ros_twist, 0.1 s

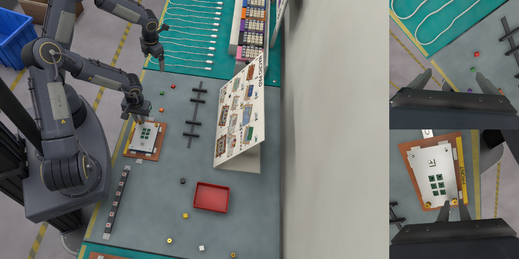R 332 61 858, 0 0 -100, -82 57 0, 21. L 478 299 926, 1 0 -100, 34 -94 1, 110. Base. Camera 269 -674 1912, 21 49 -85, 93 -37 2

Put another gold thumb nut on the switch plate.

right_twist: {linear: {x: 0.038, y: -0.193, z: 0.057}, angular: {x: -0.01, y: -0.01, z: 0.41}}
right_gripper: {position: 0.030}
left_twist: {linear: {x: -0.003, y: -0.001, z: 0.002}, angular: {x: 0.00, y: 0.00, z: 0.00}}
left_gripper: {position: 0.110}
cmd_vel: {linear: {x: 0.000, y: 0.000}, angular: {z: 0.00}}
